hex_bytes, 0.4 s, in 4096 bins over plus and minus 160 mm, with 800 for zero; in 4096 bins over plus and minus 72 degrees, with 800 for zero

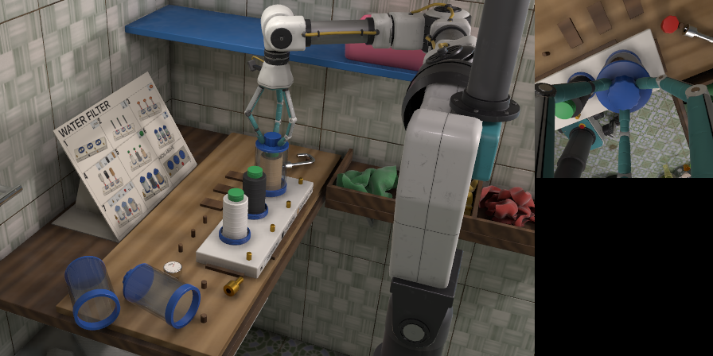R 46 723 1458, 0 100 0, 97 -1 26, 36, tips 0 -25 199, 21 12 199, -20 13 199. Base. Camera 1702, 2 50 87, 100 -5 0

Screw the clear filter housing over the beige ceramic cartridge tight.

800800800806800807DF18006E08629538DF8B36B68BF89D800800800
